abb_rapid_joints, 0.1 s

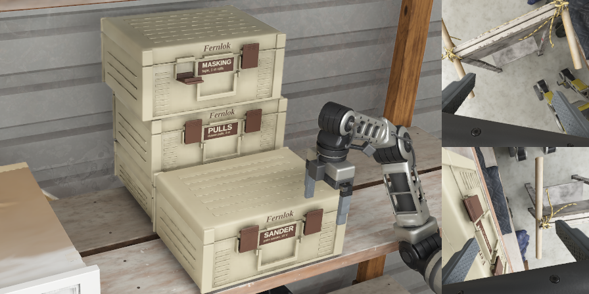R joints 166 18 -145 60 -26 116 -159, 376 -223 1354, 0 0 -100, 0 100 0, 110. L joints 162 38 -114 77 -48 109 0, 367 225 1355, 28 -7 -96, -62 -77 -13, 110. Torso joints 394. Camera 1235 835 2155, -44 -78 -45, -88 47 5
T_ROB_R: MoveAbsJ [165.6,18.1,-144.9,60.1,-25.5,115.6,-159.2], vmax, fine, tool0;
T_ROB_R: g_MoveTo 110.0;
T_ROB_L: MoveAbsJ [162.1,37.6,-114.0,77.4,-47.5,109.2,-0.2], vmax, fine, tool0;
T_ROB_L: g_MoveTo 110.0;
Set_torso [394.2];

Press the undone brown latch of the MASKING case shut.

T_ROB_R: MoveAbsJ [166.1,17.5,-146.3,60.0,-24.6,115.4,-160.0], vmax, fine, tool0;
T_ROB_L: MoveAbsJ [162.0,37.6,-113.7,77.4,-47.6,109.3,-0.1], vmax, fine, tool0;
Set_torso [420.0];
